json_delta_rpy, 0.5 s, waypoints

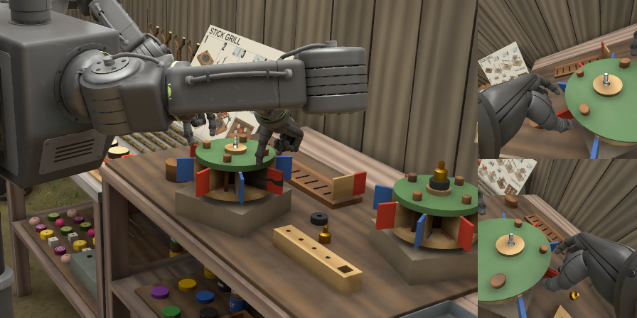R 475 -129 160, -2 25 -97, 100 10 0, 35, tips 13 7 105, 18 72 105, 5 37 62, -8 34 55, -18 33 50. L 446 48 159, 7 -25 -97, -97 -24 0, 35, tips 13 -6 105, 18 -72 105, 6 -37 62, -8 -33 55, -18 -33 50. Base. Camera -557 -1137 705, 64 68 -36, 74 -68 3

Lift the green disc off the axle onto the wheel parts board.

{"right": {"position": {"x": -2.4, "y": 11.1, "z": -13.7}, "thumb": {"thumb_x": -0.1, "thumb_y": 0.2, "thumb_z": 0.0}, "index": {"index_x": 0.1, "index_y": 0.1, "index_z": 0.0}, "middle": {"middle_x": 0.0, "middle_y": 0.0, "middle_z": 0.1}, "ring": {"ring_x": 0.0, "ring_y": 0.0, "ring_z": 0.5}, "little": {"little_x": 0.2, "little_y": 0.0, "little_z": 0.0}}, "left": {"position": {"x": 1.7, "y": -11.9, "z": -13.0}, "thumb": {"thumb_x": 0.1, "thumb_y": -0.1, "thumb_z": 0.0}, "index": {"index_x": 0.0, "index_y": -0.1, "index_z": 0.0}, "ring": {"ring_x": 0.0, "ring_y": 0.1, "ring_z": 0.0}, "little": {"little_x": 0.3, "little_y": -0.1, "little_z": -0.6}}}
